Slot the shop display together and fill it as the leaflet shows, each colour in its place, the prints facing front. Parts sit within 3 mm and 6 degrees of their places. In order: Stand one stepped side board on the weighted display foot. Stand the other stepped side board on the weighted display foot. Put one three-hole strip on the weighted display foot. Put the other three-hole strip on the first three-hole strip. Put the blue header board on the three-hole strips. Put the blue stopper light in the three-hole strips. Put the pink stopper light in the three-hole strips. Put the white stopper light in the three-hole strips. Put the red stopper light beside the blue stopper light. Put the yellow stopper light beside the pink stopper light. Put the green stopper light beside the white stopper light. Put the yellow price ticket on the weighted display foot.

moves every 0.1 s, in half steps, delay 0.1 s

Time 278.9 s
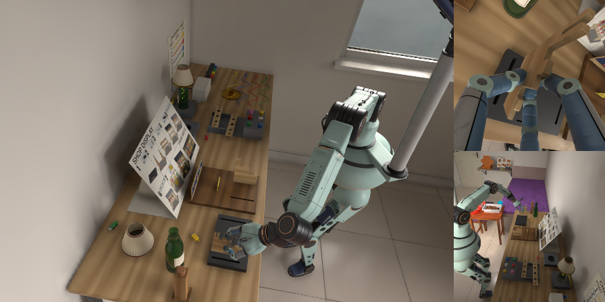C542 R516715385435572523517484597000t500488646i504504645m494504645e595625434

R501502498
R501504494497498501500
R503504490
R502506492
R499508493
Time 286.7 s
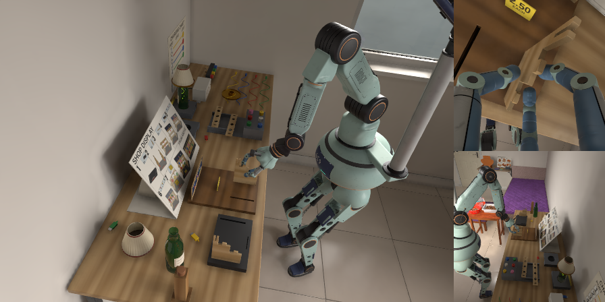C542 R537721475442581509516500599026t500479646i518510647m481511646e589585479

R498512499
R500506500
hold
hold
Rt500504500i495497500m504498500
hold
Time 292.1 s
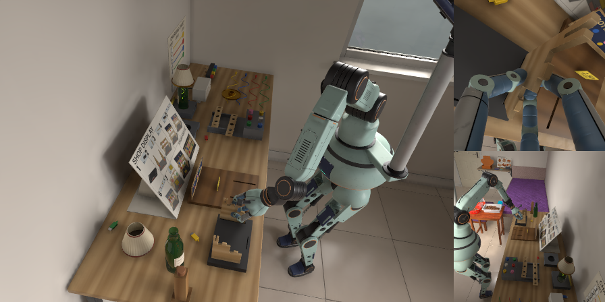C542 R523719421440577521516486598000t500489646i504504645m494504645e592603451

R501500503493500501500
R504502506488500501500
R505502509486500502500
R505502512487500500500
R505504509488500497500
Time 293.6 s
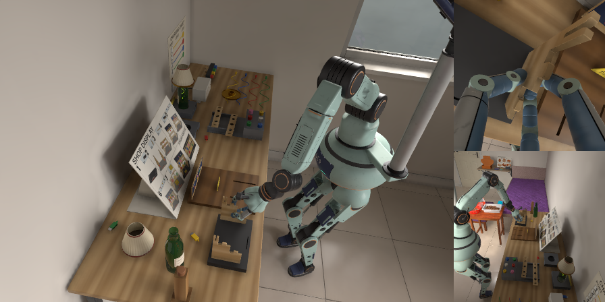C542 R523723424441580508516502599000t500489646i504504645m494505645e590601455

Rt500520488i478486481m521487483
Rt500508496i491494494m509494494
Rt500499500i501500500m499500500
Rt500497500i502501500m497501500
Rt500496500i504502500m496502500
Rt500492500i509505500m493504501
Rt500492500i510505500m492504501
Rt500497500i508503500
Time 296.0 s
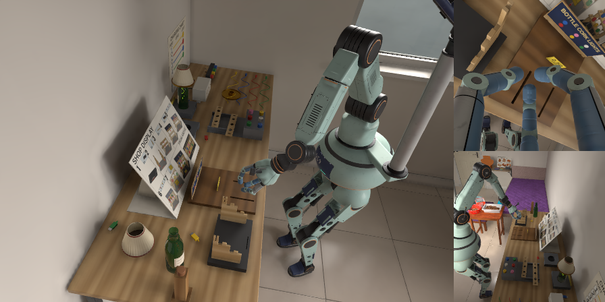C542 R530704442439578512502486599016t500483646i513508646m487508645e600582469

R493502606522484495500
R492504603521482494500m499500500
R491504605519480494500
R493504601517480493500
R492502603516480490500
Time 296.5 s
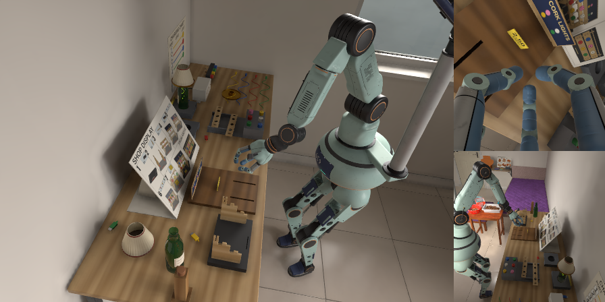C542 R528705470439578517484467593019t500482647i515509647m485509647e597578481

R492502603512480488500
R492502603511478487500
R492504603512478486500
R491504605511478483500
R490502602511476483500
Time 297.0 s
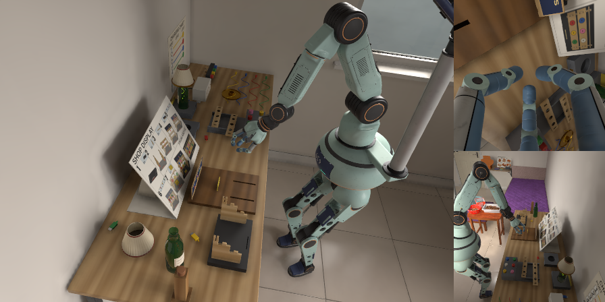C542 R526706499445582514461459583020t500482647i515509647m484509647e596575497

R489502604511476483500
R489504604510476480500
R490504602508476479500
R491504605507476481500
R493508606503476484500
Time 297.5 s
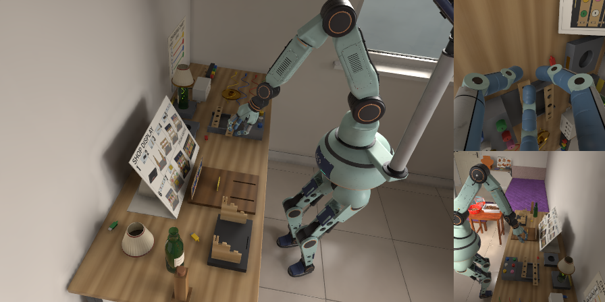C542 R523706527457590510436462567020t500482647i515509647m484509647e594576512

R492510603500476482500
R492518594500474482500
R493526588501474480500
R492536581500474478500
R491544573499474475500
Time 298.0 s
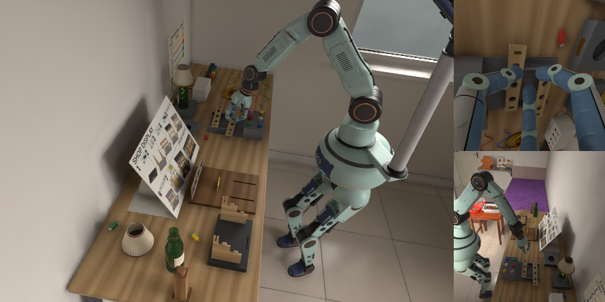C542 R522710554472596503416474548020t500482647i515509647m484509647e588583527

R492548565499476475500
R494548557501476476500
R496536540502474479500
R495522524501474480500
R497510512502484487500
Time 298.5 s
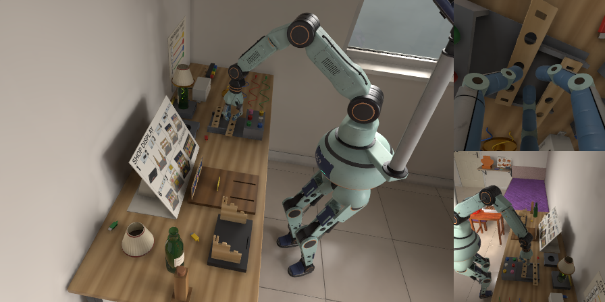C542 R521722571495600498404496526020t500482647i515509647m484509647e577599539

R499504502502494496500
hold
hold
R495516502504500502500
R492532503505498503500
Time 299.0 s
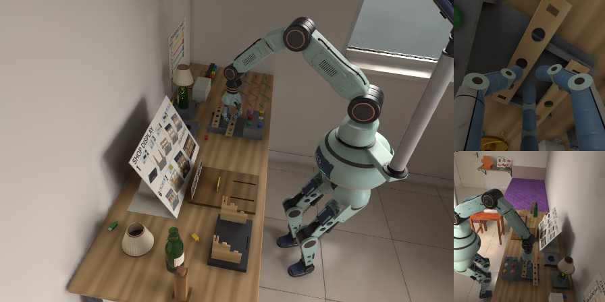C542 R521724572501600498402501518020t500482647i515509647m484509647e575603540

R495538502
R499536502502500501500
R500526500
R500514500
R500504500
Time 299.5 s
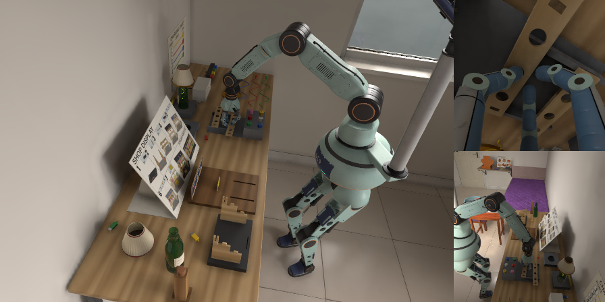C542 R519732573500600501402500518020t500482647i515509647m484509647e572608541

hold
hold
R500500500t500506500i495497500m504498500
hold
Rt500506500m504498500
Rt500501499i500500499m504497500
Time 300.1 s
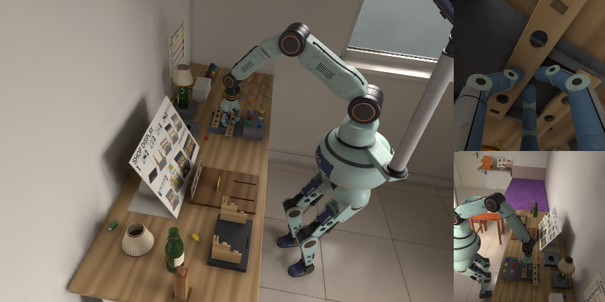C542 R519733573500600501402500518014t500486647i513508647m487508647e572608541

Rm505497500
Rm505496500
Rt500503499i499499500m502498499
Rt500509496i492495496m507495495
Rt500515493i485491491m513491490
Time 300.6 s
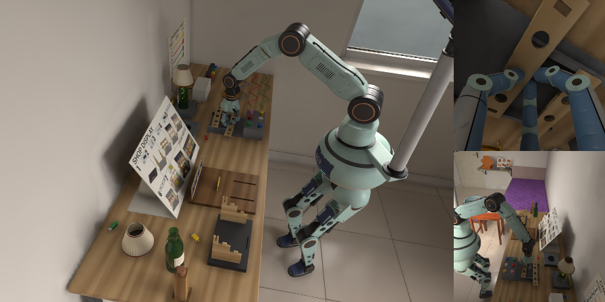C542 R519733573500600501402500518011t500485647i512508646m491506648e572608541

Rt500517491i483488489m516488488
Ri488490492m513488490
Ri490490493
Rm512488491
Ri491489493
hold
R500498500m511487491
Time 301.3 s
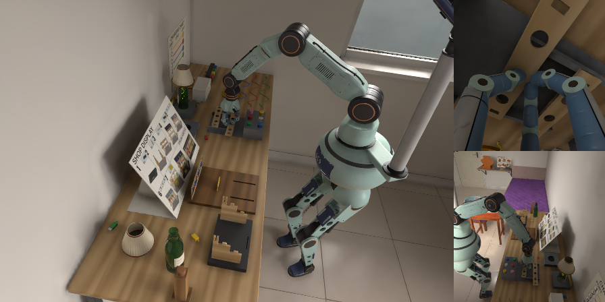C542 R519733573500600501402500518003t500488646i506506644m495506645e572608541

R500488500i487491491m514489489
R500476500
R500460500
R500446496501502503500
R501436480505504509500
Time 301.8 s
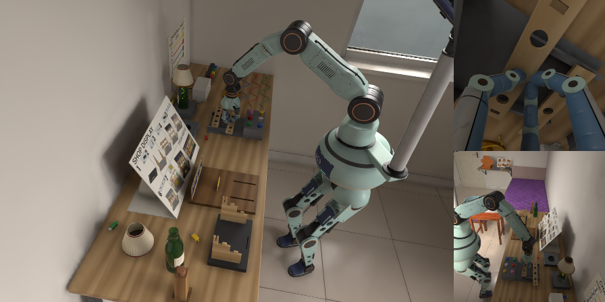C542 R519728573500600501402500518003t500488646i506506644m495506645e573605540

R502434461508504515500
R502430441509502518500
R503432426508500520500
R505444418506498519500
R509458413505498518500
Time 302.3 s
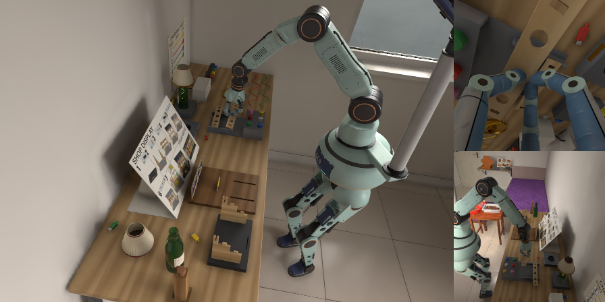C542 R519710560485599508403484519003t500488646i506506644m495506645e584587528

R514474409501498516500
R517484401499496515500
R518492400497496512500
R520494396495496511500
R519494398493496510500
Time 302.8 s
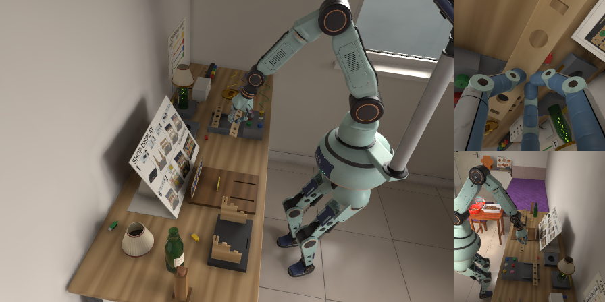C542 R523702534470595509406469516003t500488646i506506644m495506645e594576515

R519494398492496507500
R518494395491496505500
R517494397489496504500
R518494395488498501500
R517492397487498498500
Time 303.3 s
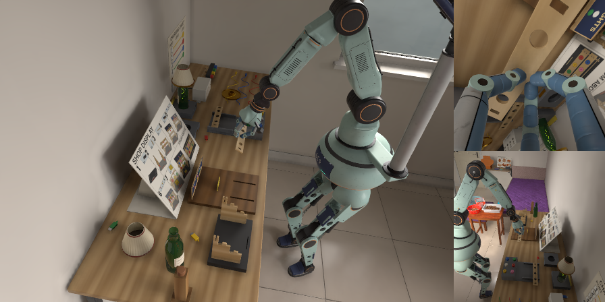C542 R527701506464593501408464516003t500488646i506506644m495506645e600572505

R518494395487496494500
R518494395488496492500
R515494396489498490500
R516494394490498488500
R515496396494496486500
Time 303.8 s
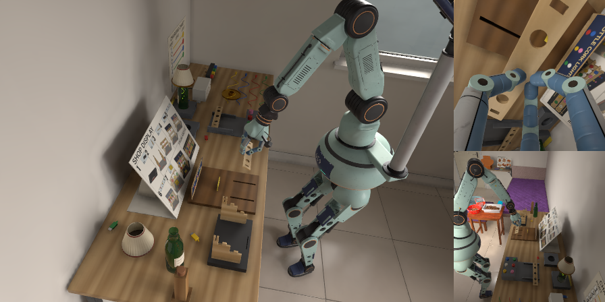C542 R532699477468594491406470517003t500488646i506506644m495506645e603571496

R510498398495496484500
R504504397497496483500
R499510397500496482500
R495516397501498480500
R489520399503500481500
